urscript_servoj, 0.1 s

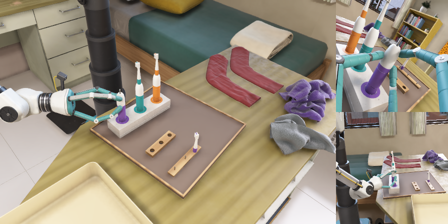R joints -2 63 -49 88 -160 -50 -67, 390 -194 130, 64 77 -1, 77 -64 -3, 27, tips 0 -22 198, 19 8 198, -13 10 197. Torso joints 534. Camera 960 -552 690, -52 53 -67, 69 73 4
servoj([-0.0419, 1.1034, -0.8579, 1.5401, -2.7872, -0.8656, -1.1631])
rq_move(216)
set_thumb([0.000, -0.022, 0.198])
set_index([0.019, 0.008, 0.198])
set_middle([-0.013, 0.010, 0.197])
set_torso([0.534])

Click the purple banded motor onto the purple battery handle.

servoj([0.0033, 1.0866, -0.9208, 1.4871, -2.7813, -0.8790, -1.1308])
rq_move(210)
set_thumb([0.000, 0.016, 0.183])
set_index([-0.024, -0.014, 0.176])
set_middle([0.022, -0.013, 0.178])
